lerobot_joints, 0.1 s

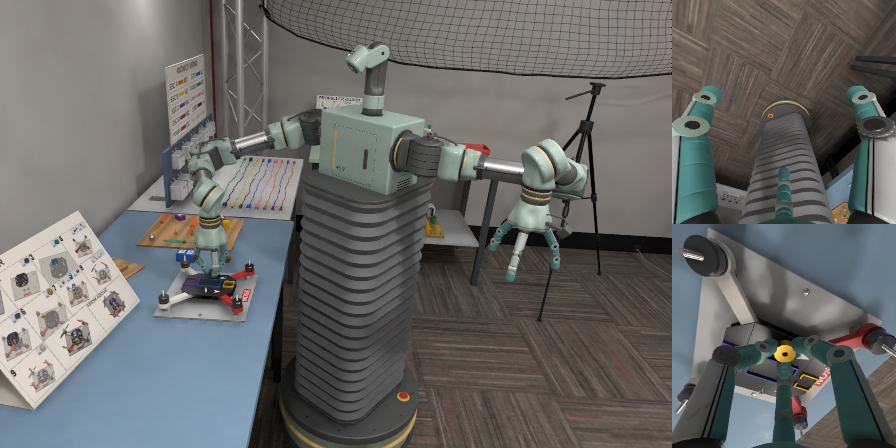R joints 68 41 -83 102 -140 104 84, 479 -203 61, 0 0 -100, -57 82 1, 18, tips 0 -16 146, 16 9 146, -15 8 146. L joints 93 110 -70 114 -138 143 -43, 205 579 304, 0 0 -100, 99 15 0, 142, tips 0 82 147, 71 -41 147, -71 -41 147. Torso joints 409. Base. Camera 1245 873 810, -71 -57 -41, -65 76 6
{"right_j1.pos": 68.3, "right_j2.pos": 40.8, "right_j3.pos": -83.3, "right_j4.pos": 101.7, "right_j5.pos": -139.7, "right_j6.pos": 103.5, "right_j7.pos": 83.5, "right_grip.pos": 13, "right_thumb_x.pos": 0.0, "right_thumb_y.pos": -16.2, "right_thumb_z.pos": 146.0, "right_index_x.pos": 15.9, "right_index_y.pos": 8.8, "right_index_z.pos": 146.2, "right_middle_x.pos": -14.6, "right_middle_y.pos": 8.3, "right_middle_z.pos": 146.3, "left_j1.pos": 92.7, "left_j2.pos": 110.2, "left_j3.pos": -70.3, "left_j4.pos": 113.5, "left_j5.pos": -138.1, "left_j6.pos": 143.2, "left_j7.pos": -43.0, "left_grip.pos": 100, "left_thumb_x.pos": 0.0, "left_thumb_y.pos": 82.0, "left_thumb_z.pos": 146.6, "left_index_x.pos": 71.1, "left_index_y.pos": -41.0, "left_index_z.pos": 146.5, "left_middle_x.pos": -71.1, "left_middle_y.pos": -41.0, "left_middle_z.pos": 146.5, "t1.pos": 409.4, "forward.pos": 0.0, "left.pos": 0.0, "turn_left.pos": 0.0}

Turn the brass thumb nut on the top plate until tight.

{"right_j1.pos": 62.8, "right_j2.pos": 39.9, "right_j3.pos": -75.1, "right_j4.pos": 101.9, "right_j5.pos": -146.5, "right_j6.pos": 110.6, "right_j7.pos": 120.5, "right_grip.pos": 2, "right_thumb_x.pos": 0.0, "right_thumb_y.pos": -9.7, "right_thumb_z.pos": 143.5, "right_index_x.pos": 6.5, "right_index_y.pos": 4.8, "right_index_z.pos": 142.2, "right_middle_x.pos": -6.1, "right_middle_y.pos": 3.4, "right_middle_z.pos": 142.3, "left_j1.pos": 92.7, "left_j2.pos": 110.2, "left_j3.pos": -70.3, "left_j4.pos": 113.5, "left_j5.pos": -138.1, "left_j6.pos": 143.1, "left_j7.pos": -43.0, "left_grip.pos": 100, "left_thumb_x.pos": 0.0, "left_thumb_y.pos": 82.0, "left_thumb_z.pos": 146.6, "left_index_x.pos": 71.1, "left_index_y.pos": -41.1, "left_index_z.pos": 146.5, "left_middle_x.pos": -71.1, "left_middle_y.pos": -41.0, "left_middle_z.pos": 146.5, "t1.pos": 409.4, "forward.pos": -0.1, "left.pos": 0.0, "turn_left.pos": 0.0}
